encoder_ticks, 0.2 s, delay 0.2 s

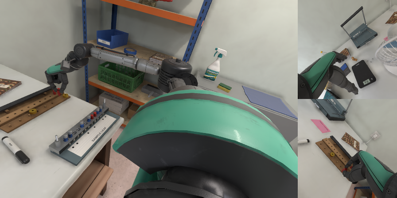R joints 87 82 -76 86 96 -48 -14, 582 -468 856, 5 0 -100, 96 26 5, 0, tips 15 36 124, 16 58 126, 7 44 68, -10 40 60, -21 40 55. L joints 103 53 -45 106 73 -108 41, 515 241 1132, 0 0 -100, -100 0 0, 96, tips 15 12 123, 21 -106 124, 4 -106 125, -13 -107 122, -28 -104 102. Torso joints 166. Base. Head -72 30. Camera 128 -86 1226, 15 -82 -55, -93 -31 22
3033,2975,1181,3029,3143,1502,1888,0,15,36,124,16,58,126,7,44,68,-10,40,60,-21,40,55,3225,2656,1536,3254,2876,815,2519,96,15,12,123,21,-106,124,4,-106,125,-13,-107,122,-28,-104,102,166,0,0,2048,1230,2390

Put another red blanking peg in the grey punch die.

3043,3203,1124,3309,3175,1552,1903,0,16,45,121,17,51,123,7,44,64,-10,41,57,-21,41,52,3224,2656,1536,3255,2876,815,2519,96,15,12,123,21,-106,124,4,-106,125,-13,-107,122,-28,-104,102,166,0,0,2048,1230,2390
